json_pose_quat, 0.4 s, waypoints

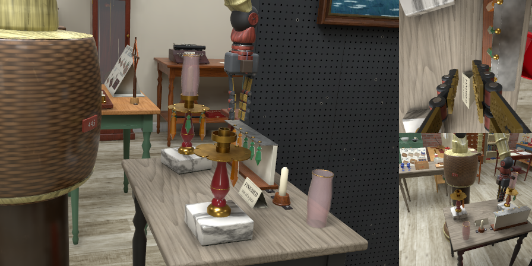R 442 467 225, 1 -1 -100, 82 57 0, 22. Base. Camera 683 -864 524, -25 93 -26, 96 27 6
{"arm": {"position": [0.442, 0.467, 0.225], "rotation": [0.005, 0.462, 0.887, -0.001], "gripper": 0.022}, "base": [0.000, 0.000, 0.000]}

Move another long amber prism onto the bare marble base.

{"arm": {"position": [0.409, 0.620, 0.197], "rotation": [0.002, 0.253, 0.968, 0.003]}}
